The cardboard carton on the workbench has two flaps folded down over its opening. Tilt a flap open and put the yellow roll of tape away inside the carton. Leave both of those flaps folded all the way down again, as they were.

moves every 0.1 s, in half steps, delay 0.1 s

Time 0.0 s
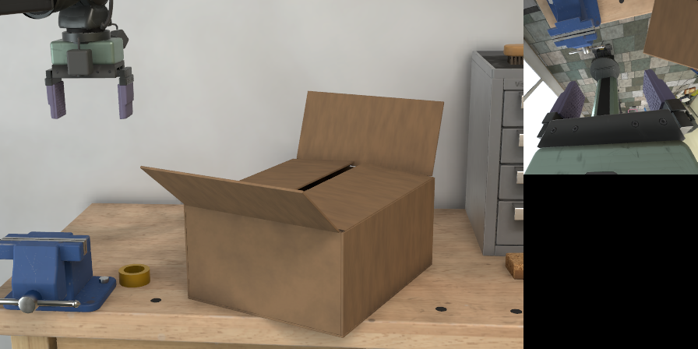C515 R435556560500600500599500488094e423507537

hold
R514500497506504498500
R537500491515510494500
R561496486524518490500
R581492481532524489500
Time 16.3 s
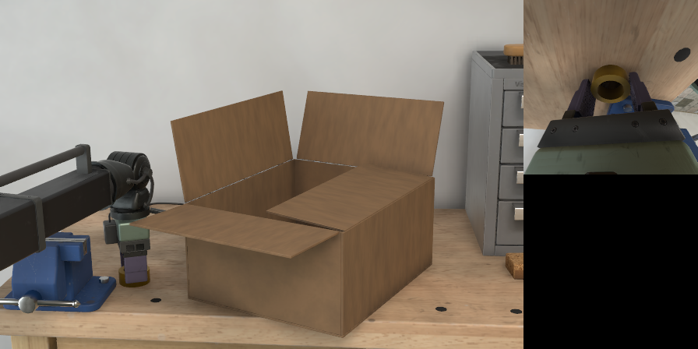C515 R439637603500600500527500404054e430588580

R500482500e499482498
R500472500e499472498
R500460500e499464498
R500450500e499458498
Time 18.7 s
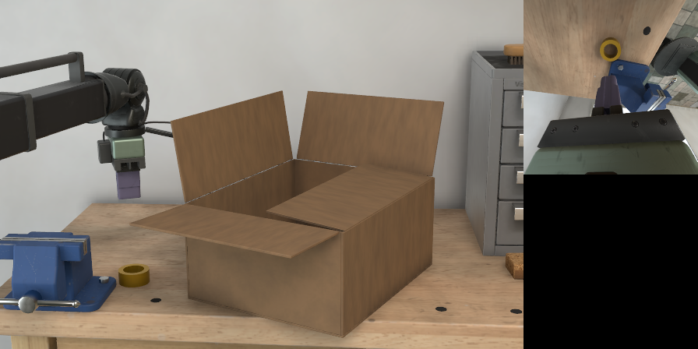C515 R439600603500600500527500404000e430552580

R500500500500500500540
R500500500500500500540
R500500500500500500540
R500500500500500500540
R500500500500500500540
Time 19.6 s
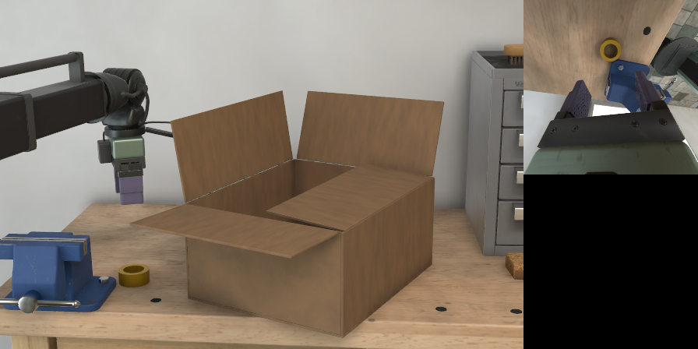C515 R439600603500600500527500404085e430552580

hold
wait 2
R500504500
R500512500e500512500
R500526500e500526500
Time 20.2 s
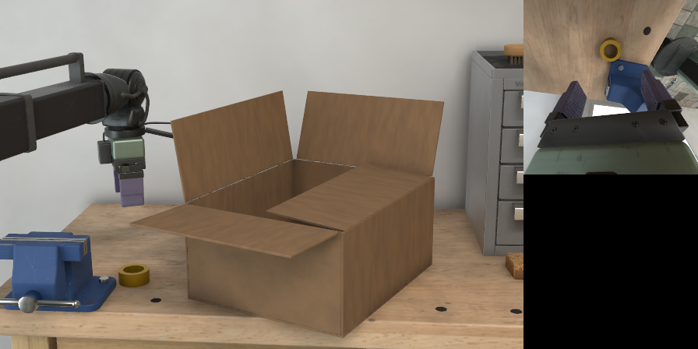C515 R439602603500600500527500404088e430553580

R500540500e500538500
R500552500e500544500
R500556500e500544500
R500556500e500542500
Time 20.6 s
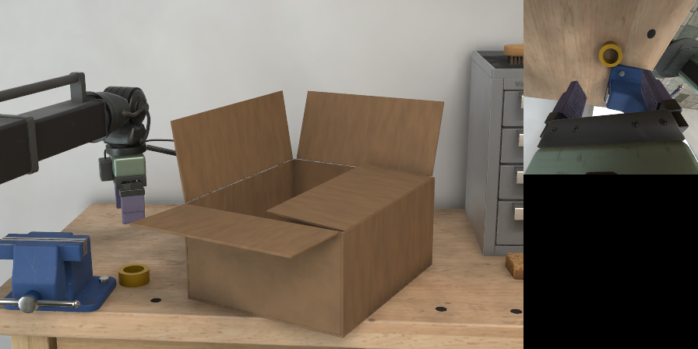C515 R439611603500600500527500404088e430562580

R500556500e500542500
R500556500e500542500
R500558500e500542500
R500556500e500542500
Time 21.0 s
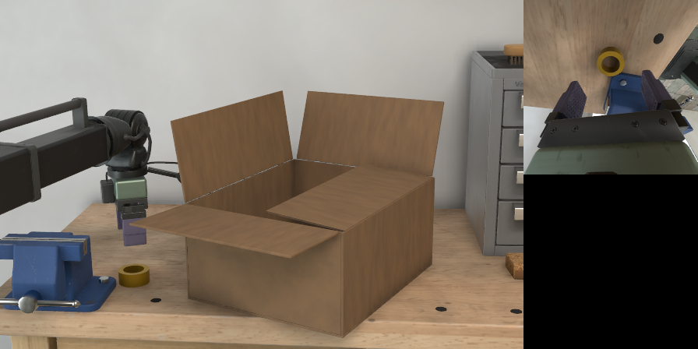C515 R439621603500600500527500404088e430572580

R500556500e500542500
R500550500e500542500
R500540500e500540500
R500522500e500522500
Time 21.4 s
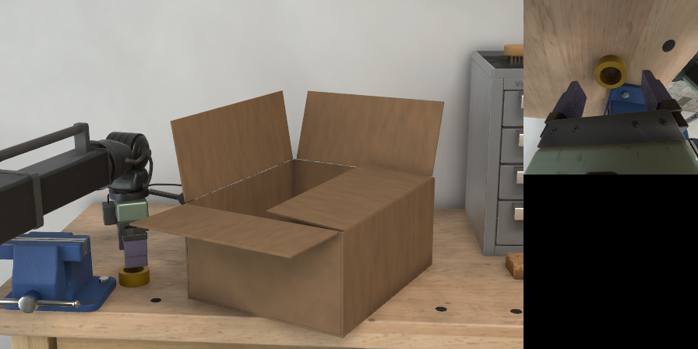C515 R439631603500600500527500404088e430582580

R500506500
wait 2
R500502500
R500512500e500512500
R500526500e500526500
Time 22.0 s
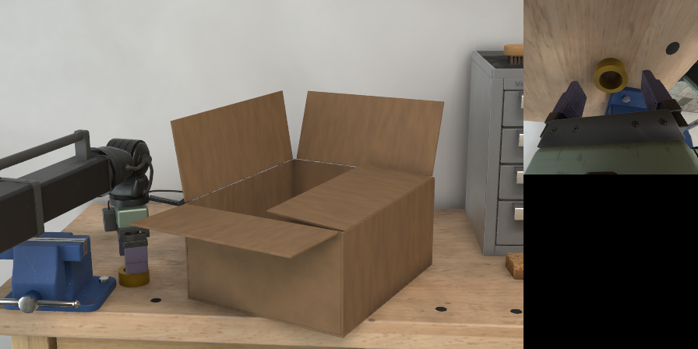C515 R439632603500600500527500404088e430584580

R500534500e500534500
R500530500e500530500
R500516500e500516500
hold
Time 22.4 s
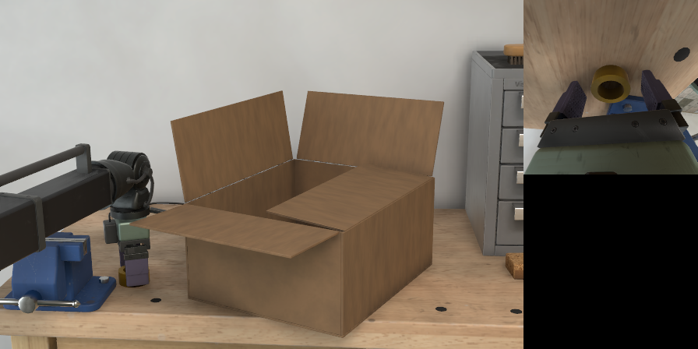C515 R439638603500600500527500404088e430589580

hold
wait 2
R500500500500500500460
R500500500500500500460
R500500500500500500460
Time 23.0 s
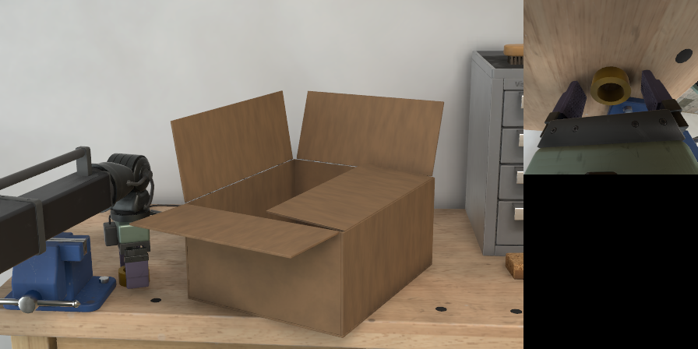C515 R439638603500600500527500404084e430589580

R500500500500500500460
R500500500500500500460
R500500500500500500460
R500500500500500500490
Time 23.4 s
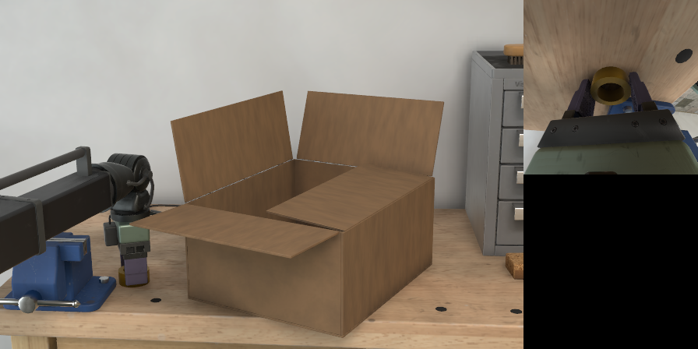C515 R439638603500600500527500404054e430589580

R500500500500500500490
R500500500500500500490
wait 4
R500498500
R500492500e500492500
R500482500e500482500
R500470500e500470500
R500458500e500462500
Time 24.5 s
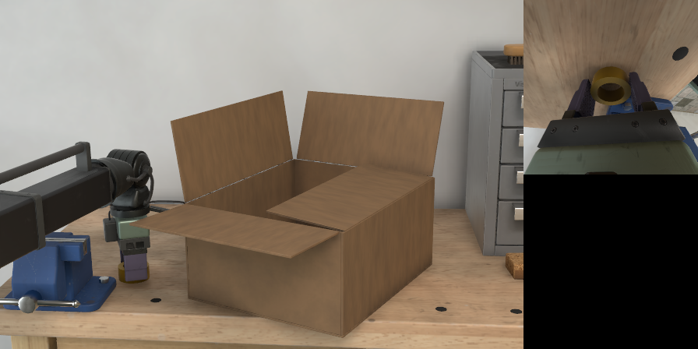C515 R439634603500600500527500404054e430586580

R500448500e500456500
R500444500e500456500
R500444500e500458500
R500442500e500458500
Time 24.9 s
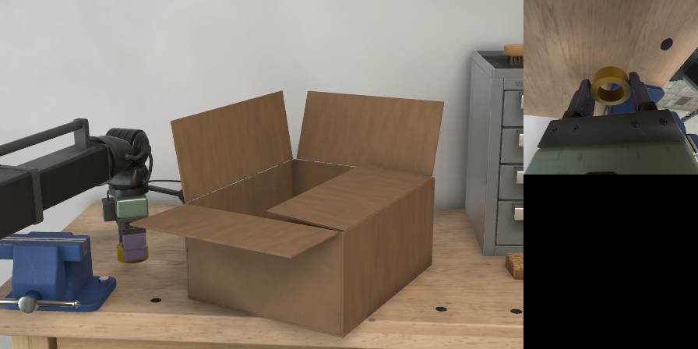C515 R439624603500600500527500404054e430575580

R500444500e500458500
R500442500e500458500
R500444500e500458500
R500444500e500458500
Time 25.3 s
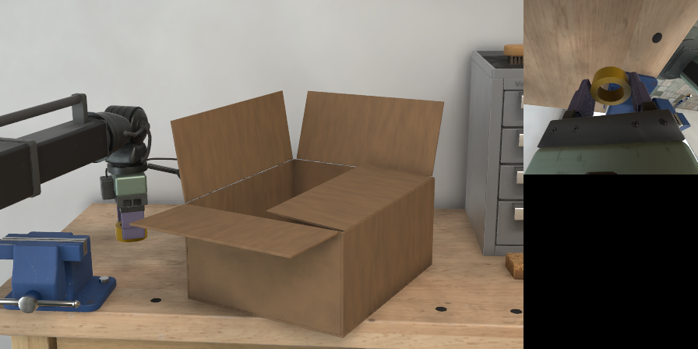C515 R439614603500600500527500404054e430565580

R500444500e500458500
R500442500e500458500
R500444500e500458500
R500444500e500458500
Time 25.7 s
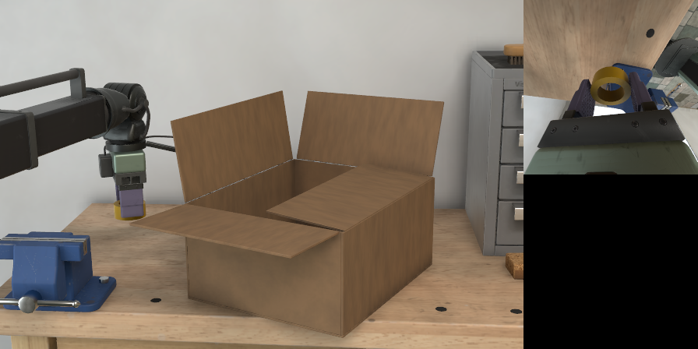C515 R439604603500600500527500404054e430555580

R500444500e500458500
R500444500e500458500
R500450500e500458500
R500458500e500460500
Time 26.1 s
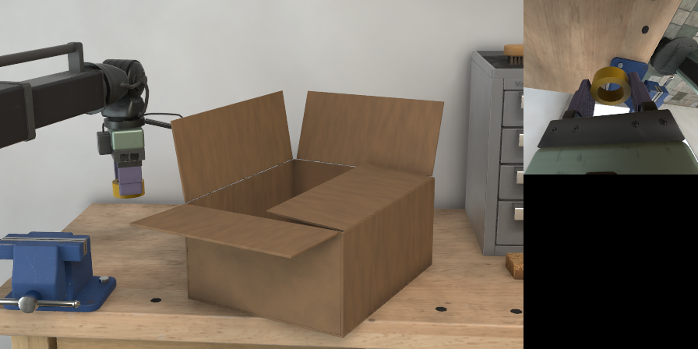C515 R439594603500600500527500404054e430545580

R500474500e500474500
R500492500
hold
hold
